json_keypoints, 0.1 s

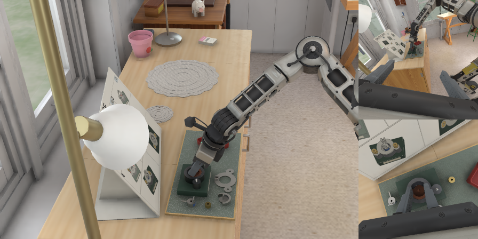R 538 -356 70, 44 -12 -89, -27 -96 0, 27. L 425 202 253, 5 -96 -27, -90 7 -44, 110. Base. Camera 487 714 1015, 7 -81 -58, -100 -4 -5
{"right": {"points": [485.8, -341.8, 176.8, 544.6, -333.6, 69.9, 532.0, -378.8, 69.8]}, "left": {"points": [418.8, 317.5, 285.2, 366.8, 206.8, 224.5, 483.4, 197.3, 281.3]}, "base": [0.0, 0.0, 0.000]}

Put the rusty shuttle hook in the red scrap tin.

{"right": {"points": [485.7, -341.9, 176.8, 540.9, -346.6, 69.9, 535.6, -365.8, 69.8]}, "base": [-0.1, 0.0, 0.000]}
